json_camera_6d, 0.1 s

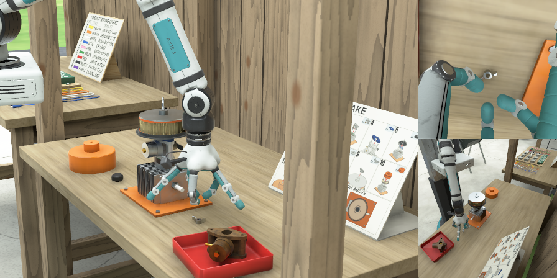R -24 152 1621, 0 96 28, 24 -27 93, 26, tips 0 -21 133, 113 -37 129, 12 17 132, -12 17 132, -112 -37 130. Base. Camera 1395, 0 -96 -28
{"arm": {"position": [-0.024, 0.152, 1.621], "rotation": [-0.970, -0.068, 0.235, 0.244, -0.268, 0.932], "gripper": 0.026, "thumb": [0.000, -0.021, 0.133], "index": [0.113, -0.037, 0.129], "middle": [0.012, 0.017, 0.132], "ring": [-0.012, 0.017, 0.132], "little": [-0.112, -0.037, 0.130]}, "base": [0.000, 0.000, 0.000]}

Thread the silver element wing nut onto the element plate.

{"arm": {"position": [-0.025, 0.163, 1.624], "rotation": [-0.936, -0.099, 0.339, 0.353, -0.259, 0.899], "gripper": 0.027, "thumb": [0.000, -0.021, 0.132], "index": [0.113, -0.037, 0.129], "middle": [0.012, 0.018, 0.132], "ring": [-0.012, 0.017, 0.132], "little": [-0.113, -0.037, 0.129]}, "base": [0.000, 0.000, 0.000]}
